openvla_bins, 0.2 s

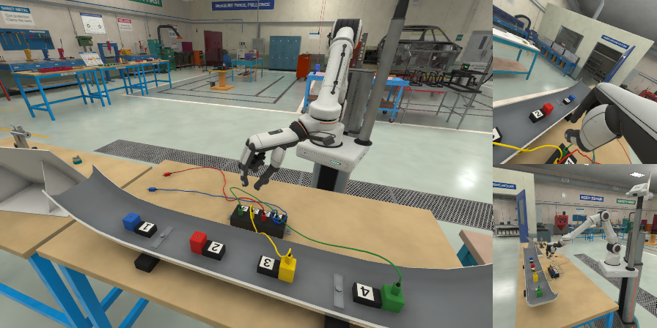R 18 56 685, -34 89 30, -93 -28 -23, 6, tips 22 47 177, 23 86 178, 9 61 105, -14 57 94, -31 55 84. Base. Camera 580, 2 -88 -48

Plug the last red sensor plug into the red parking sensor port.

106 117 149 144 107 117 10 128 128 128 128 128 128 128 128 128 128 128 128 128 128 128 128 128 128
